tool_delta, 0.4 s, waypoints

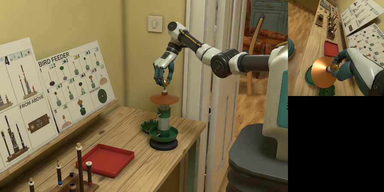R 92 552 1586, 1 100 -1, -78 0 -62, 19, tips 14 28 124, 24 61 125, 6 63 125, -10 43 56, -22 42 51. Base. Camera 1623, 0 36 93, 100 0 0

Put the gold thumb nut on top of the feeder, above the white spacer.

R500500511499500500485t501515496i499493498m500493497r500499500l501500500 B500500500
